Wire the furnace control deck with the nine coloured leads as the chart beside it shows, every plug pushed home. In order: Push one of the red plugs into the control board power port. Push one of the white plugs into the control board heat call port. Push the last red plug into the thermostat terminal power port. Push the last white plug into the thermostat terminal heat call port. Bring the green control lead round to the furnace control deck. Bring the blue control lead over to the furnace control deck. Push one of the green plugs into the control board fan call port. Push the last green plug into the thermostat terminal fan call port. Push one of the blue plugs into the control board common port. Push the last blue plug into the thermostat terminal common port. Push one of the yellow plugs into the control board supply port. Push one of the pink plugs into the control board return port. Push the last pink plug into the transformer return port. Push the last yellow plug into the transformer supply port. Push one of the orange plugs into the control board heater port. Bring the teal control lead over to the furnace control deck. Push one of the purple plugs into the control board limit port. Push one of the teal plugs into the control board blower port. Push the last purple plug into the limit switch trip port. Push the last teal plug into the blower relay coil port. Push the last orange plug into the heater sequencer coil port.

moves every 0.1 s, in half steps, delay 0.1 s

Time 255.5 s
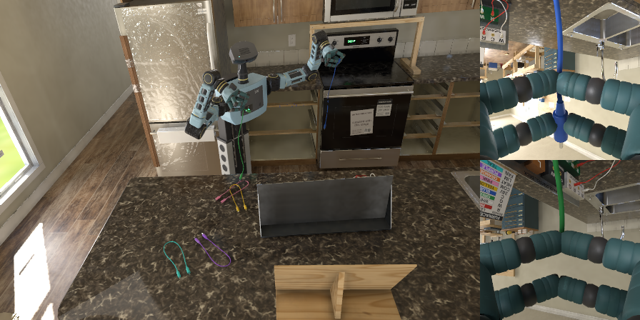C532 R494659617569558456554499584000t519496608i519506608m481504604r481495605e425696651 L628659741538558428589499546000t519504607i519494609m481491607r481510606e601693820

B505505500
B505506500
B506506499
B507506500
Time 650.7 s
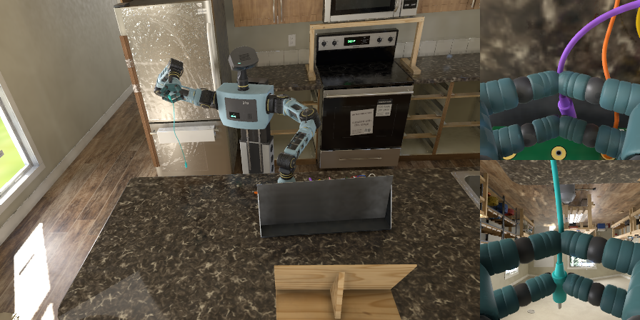C532 R399660655492558419600500490000t519496608i519506608m481509607r481490607e368674750 L534764578500600499600500501000t519504608i519494608m481495605r481505604e572692643

hold
hold
hold
hold
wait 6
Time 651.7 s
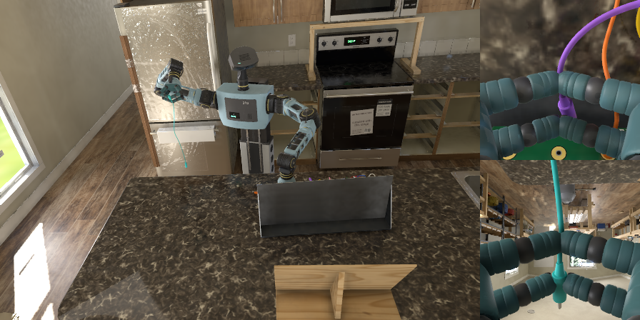C532 R399660655492558419600500490000t519496608i519506608m481509607r481490607e368674750 L534764578500600499600500501000t519504608i519494608m481495605r481505604e572692643

hold
hold
hold
L501496503
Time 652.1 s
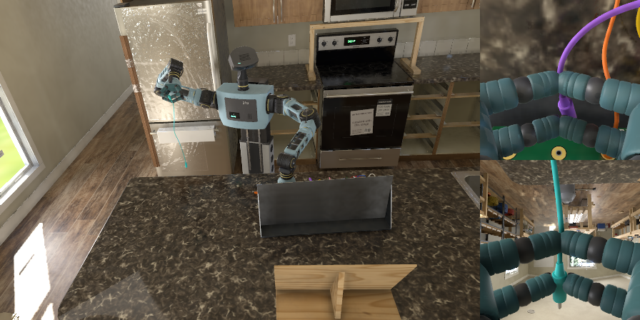C532 R399660655492558419600500490000t519496608i519506608m481509607r481490607e368674750 L534764578500600499600500501000t519504608i519494608m481495605r481505604e572692643

L500486511
L499474523500502500500
L498460547500506500500
L496452568502514501500
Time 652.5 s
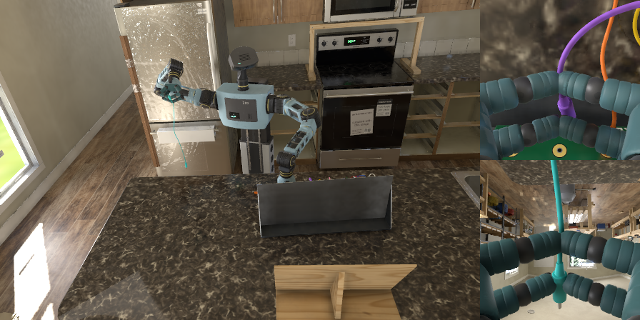C532 R399660655492558419600500490000t519496608i519506608m481509607r481490607e368674750 L534762580500600499600500501000t519504608i519494608m481495605r481505604e573691644

L489460591502532501500
L483476605502552501500
L474500617504574500500
L467522623504590500500
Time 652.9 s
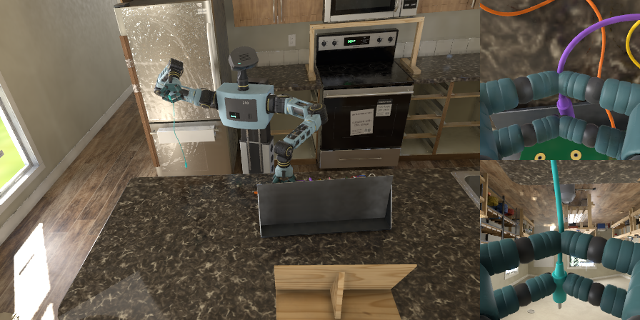C532 R399660655492558419600500490000t519496608i519506608m481509607r481490607e368674750 L532756594500600499598500482000t519504608i519494608m481495605r481505604e582689649

L464536626505600498500e530508523
L462542625505604498500e521506517
L461542622505604498500
L461544618505602498500
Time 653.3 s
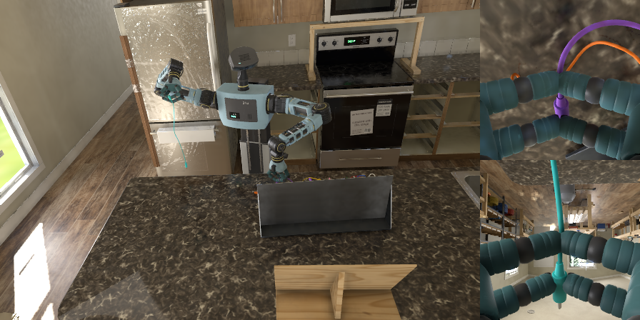C532 R399660655492558419600500490000t519496608i519506608m481509607r481490607e368674750 L527762613501600500575499434000t519504608i519494608m481495605r481505604e588690654

L464544604504590500500
L470546585504574500500
L478548560503552499500
L487548538502532501500
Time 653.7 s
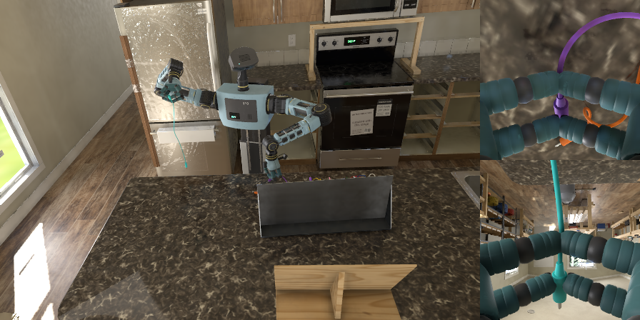C532 R399660655492558419600500490000t519496608i519506608m481509607r481490607e368674750 L521769628503600501536500407000t519504608i519494608m481495605r481505604e589692654

L494546519
L498540510
L500532504500502500500
L500524504
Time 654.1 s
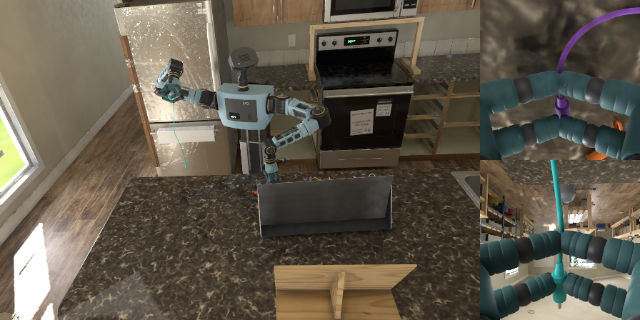C532 R399660655492558419600500490000t519496608i519506608m481509607r481490607e368674750 L520776631503600501527500404000t519504608i519494608m481495605r481505604e587694652

hold
L502506501
hold
hold
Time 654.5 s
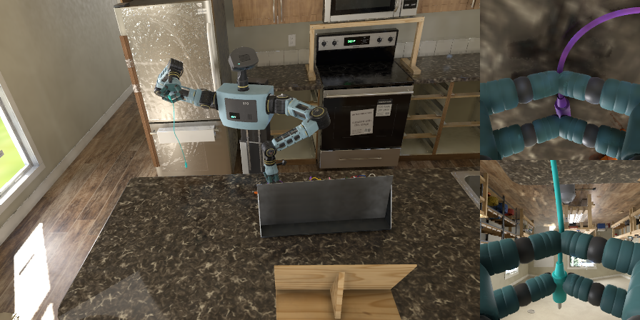C532 R399660655492558419600500490000t519496608i519506608m481509607r481490607e368674750 L520779632503600501526500404000t519504608i519494608m481495605r481505604e586695652

hold
hold
hold
hold
Lt500493493i500513488m500507493r500493494
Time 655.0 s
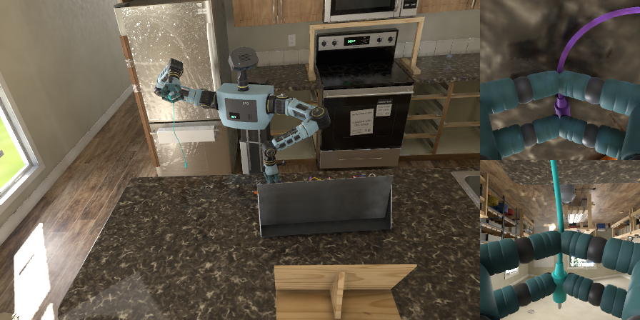C532 R399660655492558419600500490000t519496608i519506608m481509607r481490607e368674750 L520779631503600501527500404000t519504608i519494608m481495605r481505604e586695652

Lt500508500i500496498m500493501r500507502
Lt500517502i500482502m500481505r500519505
Lt500522503i500479502m500480505r500520505
Li500482503r500516504
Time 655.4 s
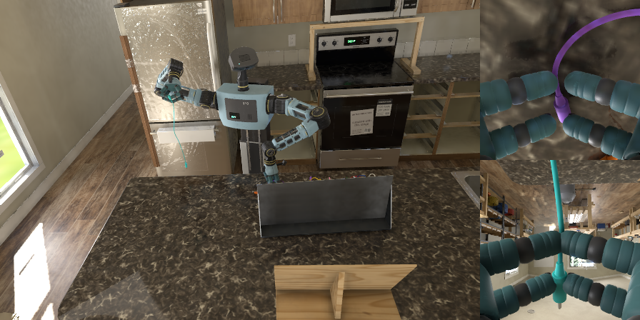C532 R399660655492558419600500490000t519496608i519506608m481509607r481490607e368674750 L520779631503600501527500404012t519514609i519487608m481486607r481514607e586695652

Lt500508501i500491501
hold
hold
hold
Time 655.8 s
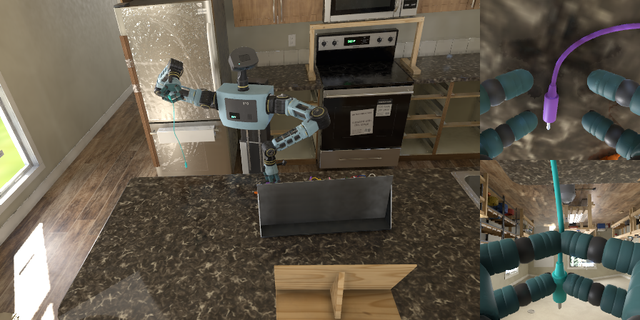C532 R399660655492558419600500490000t519496608i519506608m481509607r481490607e368674750 L520779631503600501527500404035t519526610i519474610m481474610r481526610e586695652

hold
L501494503
L501488503
L507470505
L515450506e519480516
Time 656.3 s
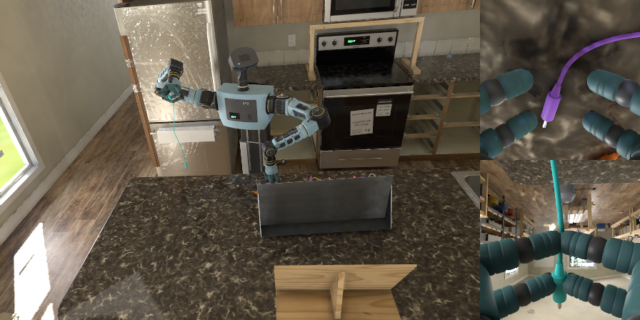C532 R399660655492558419600500490000t519496608i519506608m481509607r481490607e368674750 L520778632503600501527500404035t519526610i519474610m481474610r481526610e586695652

L527428509e535480531
L539414511
L542420515
L538436513
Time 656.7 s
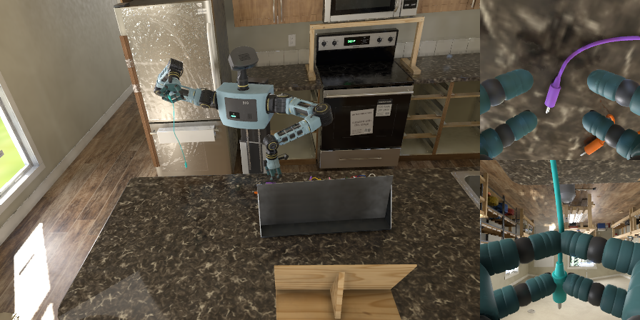C532 R399660655492558419600500490000t519496608i519506608m481509607r481490607e368674750 L523768632503600501527500404035t519526610i519474610m481474610r481526610e591692656

L527460509
hold
hold
hold
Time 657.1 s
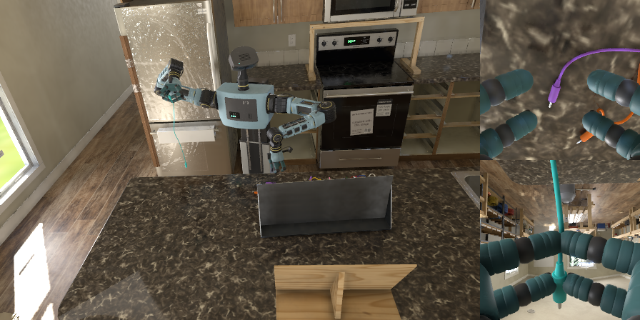C532 R399660655492558419600500490000t519496608i519506608m481509607r481490607e368674750 L528760634503600501527500404035t519526610i519474610m481474610r481526610e596692662

L501498503
hold
hold
hold
hold
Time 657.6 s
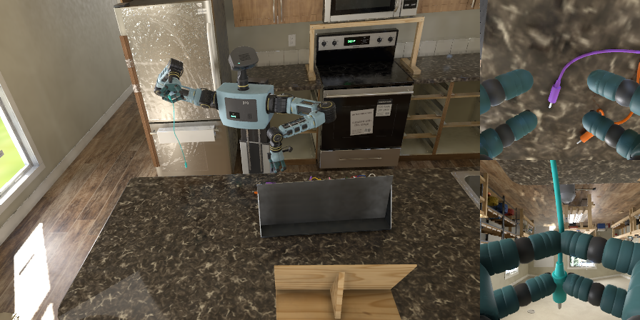C532 R399660655492558419600500490000t519496608i519506608m481509607r481490607e368674750 L528760634503600501527500404035t519526610i519474610m481474610r481526610e596692662

hold
hold
hold
hold
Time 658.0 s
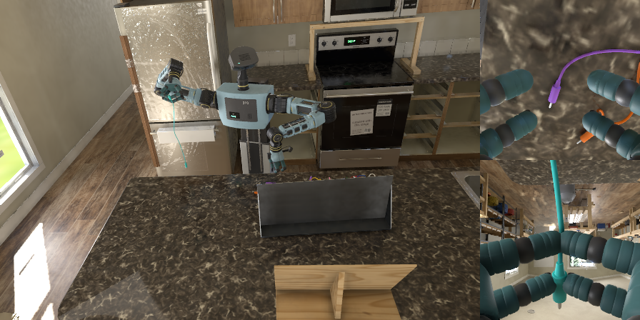C532 R399660655492558419600500490000t519496608i519506608m481509607r481490607e368674750 L528760634503600501527500404035t519526610i519474610m481474610r481526610e596692662

hold
hold
hold
hold
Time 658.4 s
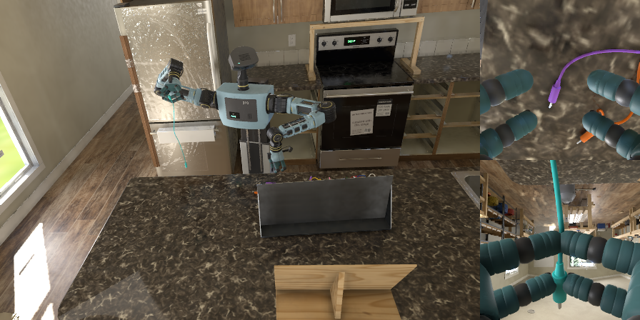C532 R399660655492558419600500490000t519496608i519506608m481509607r481490607e368674750 L528760634503600501527500404035t519526610i519474610m481474610r481526610e596692662

hold
hold
hold
hold
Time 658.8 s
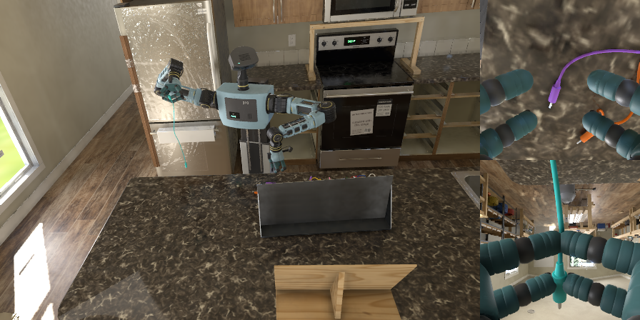C532 R399660655492558419600500490000t519496608i519506608m481509607r481490607e368674750 L528760634503600501527500404035t519526610i519474610m481474610r481526610e596692662

hold
hold
hold
hold
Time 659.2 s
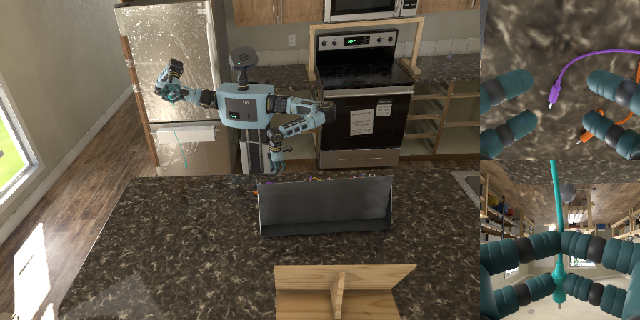C532 R399660655492558419600500490000t519496608i519506608m481509607r481490607e368674750 L528760634503600501527500404035t519526610i519474610m481474610r481526610e596692662

hold
hold
hold
hold
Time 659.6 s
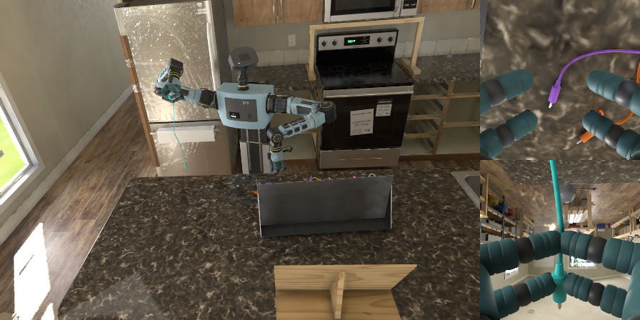C532 R399660655492558419600500490000t519496608i519506608m481509607r481490607e368674750 L528760634503600501527500404035t519526610i519474610m481474610r481526610e596692662

hold
hold
hold
hold
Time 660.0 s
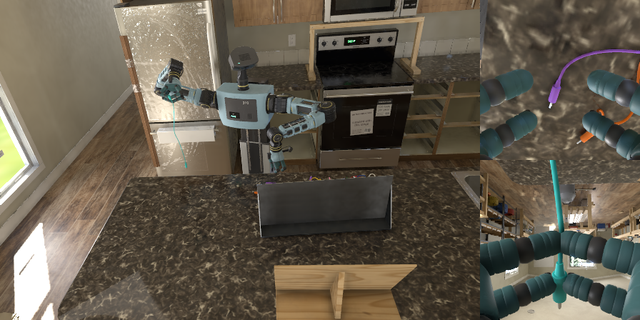C532 R399660655492558419600500490000t519496608i519506608m481509607r481490607e368674750 L528760634503600501527500404035t519526610i519474610m481474610r481526610e596692662

hold
hold
hold
hold
